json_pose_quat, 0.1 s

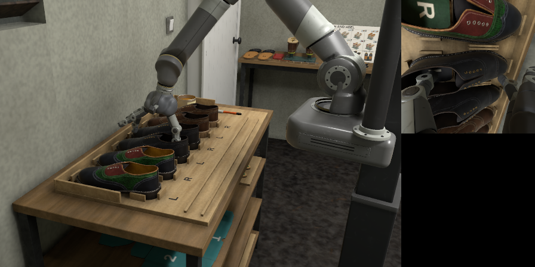R 647 124 94, 23 5 -97, 95 19 23, 139, tips 0 -82 176, 30 123 158, 0 80 178, -30 125 157. Base. Camera -135 1151 641, 46 -80 -39, -86 -50 2
{"arm": {"position": [0.647, 0.124, 0.094], "rotation": [0.074, 0.630, 0.768, 0.091], "gripper": 0.139, "thumb": [0.000, -0.082, 0.176], "index": [0.030, 0.123, 0.158], "middle": [0.000, 0.080, 0.178], "ring": [-0.030, 0.125, 0.157]}, "base": [0.000, 0.000, 0.000]}

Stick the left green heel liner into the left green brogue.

{"arm": {"position": [0.648, 0.125, 0.103], "rotation": [0.078, 0.628, 0.768, 0.095], "index": [0.030, 0.124, 0.157], "middle": [0.000, 0.081, 0.178], "ring": [-0.030, 0.124, 0.157]}}
